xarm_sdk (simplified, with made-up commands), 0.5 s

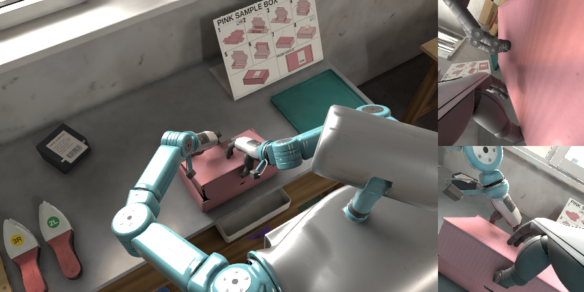R 456 -7 901, 12 27 -96, 99 0 12, 61, tips 15 9 124, 21 80 125, 5 89 124. L 585 35 843, 34 -1 -94, -6 100 -3, 74, tips 12 -4 125, 20 -92 126, 5 -95 126. Base. Camera -69 365 1931, 49 -29 -82, -51 -86 0
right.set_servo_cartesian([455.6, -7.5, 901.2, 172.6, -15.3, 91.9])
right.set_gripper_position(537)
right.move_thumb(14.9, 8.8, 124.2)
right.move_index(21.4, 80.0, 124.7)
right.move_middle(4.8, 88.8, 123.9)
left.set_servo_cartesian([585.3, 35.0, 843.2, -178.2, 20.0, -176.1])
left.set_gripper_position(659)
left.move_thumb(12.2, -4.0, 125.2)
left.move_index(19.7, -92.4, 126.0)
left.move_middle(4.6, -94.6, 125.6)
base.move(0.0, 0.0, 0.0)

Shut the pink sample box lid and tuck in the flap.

right.set_servo_cartesian([456.3, -6.6, 873.6, 191.1, -13.7, 86.7])
right.set_gripper_position(403)
right.move_thumb(15.8, 15.6, 124.2)
right.move_index(21.2, 78.8, 124.7)
right.move_middle(3.9, 81.5, 124.9)
left.set_servo_cartesian([588.5, 34.9, 841.4, -178.4, 19.8, -176.3])
left.set_gripper_position(717)
left.move_thumb(15.1, 1.4, 125.2)
left.move_index(20.6, -94.4, 126.0)
left.move_middle(4.6, -95.0, 125.6)
